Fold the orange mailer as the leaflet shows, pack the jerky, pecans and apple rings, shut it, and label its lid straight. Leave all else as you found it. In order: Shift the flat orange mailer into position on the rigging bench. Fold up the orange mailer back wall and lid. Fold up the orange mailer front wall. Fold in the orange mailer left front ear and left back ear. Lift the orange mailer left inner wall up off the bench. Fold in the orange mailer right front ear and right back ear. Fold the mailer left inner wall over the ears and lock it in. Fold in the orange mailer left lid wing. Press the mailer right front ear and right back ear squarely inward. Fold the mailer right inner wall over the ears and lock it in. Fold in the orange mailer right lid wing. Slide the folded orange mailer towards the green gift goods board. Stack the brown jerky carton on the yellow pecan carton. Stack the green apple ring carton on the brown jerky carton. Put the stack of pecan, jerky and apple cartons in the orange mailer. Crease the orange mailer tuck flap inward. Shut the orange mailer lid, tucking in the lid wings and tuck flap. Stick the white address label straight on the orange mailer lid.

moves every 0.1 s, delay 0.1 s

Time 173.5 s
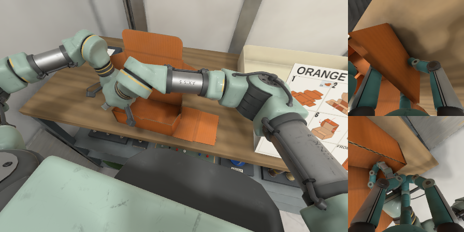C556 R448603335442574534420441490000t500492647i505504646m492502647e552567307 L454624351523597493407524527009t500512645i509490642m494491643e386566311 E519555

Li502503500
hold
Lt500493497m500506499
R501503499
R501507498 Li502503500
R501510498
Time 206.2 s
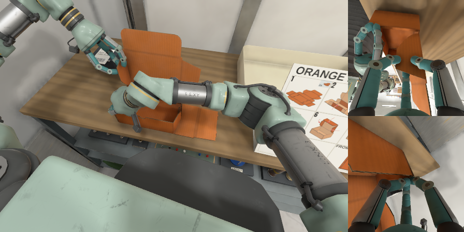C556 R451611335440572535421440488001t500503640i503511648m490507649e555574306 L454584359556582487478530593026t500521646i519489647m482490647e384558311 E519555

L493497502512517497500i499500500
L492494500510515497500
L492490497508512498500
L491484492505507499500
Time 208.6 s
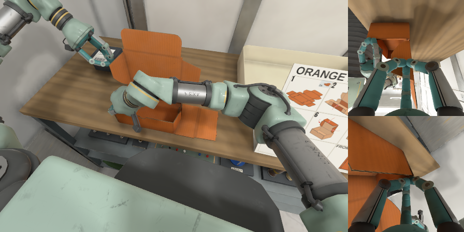C556 R451611334441573535421440488001t500503640i503511648m490506649e555574306 L446587367563576485483532593001t500510645i507497645m493497645e385559312 E519555

L515502496t500501501
L513500496
L513499496
L513499496m498500501
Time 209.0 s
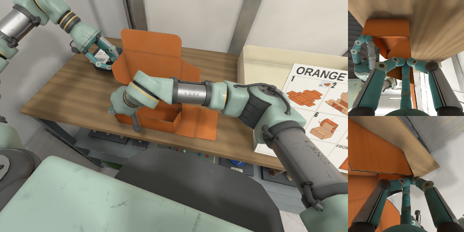C556 R451611334441573535421440488001t500503640i503510648m490506649e555574306 L450588366563577486483532593005t500511647i510494646m492495646e385560312 E519555

L514499495
L514499495m496499502
L514499496
L510499497m495497503
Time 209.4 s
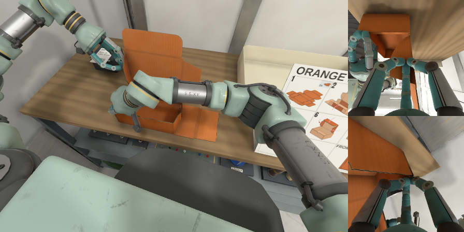C556 R451611335441573535420441488000t500502640i503510648m490506649e556574306 L455588365563576486483532593004t500511647i510494646m493497645e386561313 E519555

hold
Rt500496503i492487493m514492492 Lm495497502
Rt500497503i491486493m515491492 L501499498
Rt500498503i490486492m516491491
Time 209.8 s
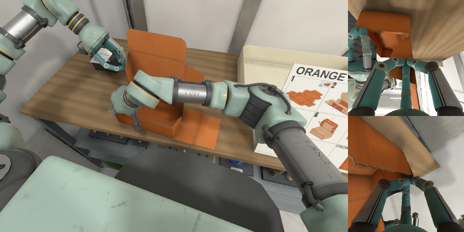C556 R451611335441573535420441489000t500502640i503510648m490506649e555574306 L457588364563576486483532593005t500511647i510494646m491496647e386561313 E519555

Rt500499502i489485491m517490490 Lm496497501
Ri488484490m518490489
Rt500500501i487484489m520489488
Rt500501500i486483488m521489487
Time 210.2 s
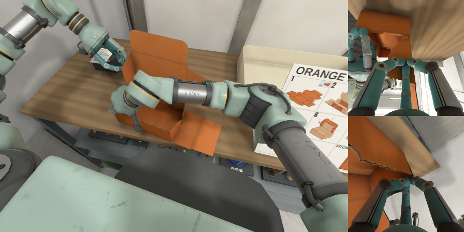C556 R451611335441573535420441489000t500503641i503510648m490505649e555574306 L457588364563576486483532593007t500511647i510494646m489494647e386561313 E519555

Ri485483487m522488486
Rt500502499i484482486m523487485 Lm500499501
Lm500499500
Lm501500500
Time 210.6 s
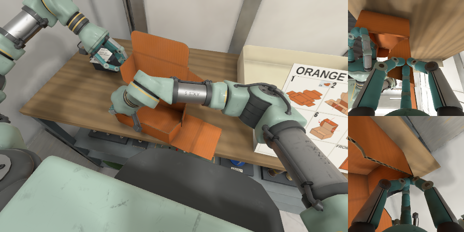C556 R451611335441573535420441489000t500503640i502510648m490505649e555574306 L457588364563576486483532593008t500511647i510494646m488493647e386561313 E519555

hold
Lm501500500
Lm501500500
hold
